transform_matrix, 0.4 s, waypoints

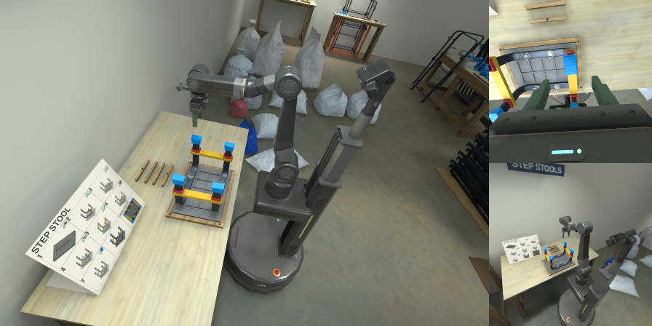R 529 -59 349, 0 0 -100, -1 -100 0, 70. Base. Camera 295 918 1047, -2 -73 -68, -98 -12 16
matrix: 1.000 -0.013 0.002 0.529 -0.013 -1.000 0.002 -0.059 0.002 -0.002 -1.000 0.349; gripper: 0.070
base: 0.000 0.000 0.000

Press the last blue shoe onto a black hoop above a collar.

done
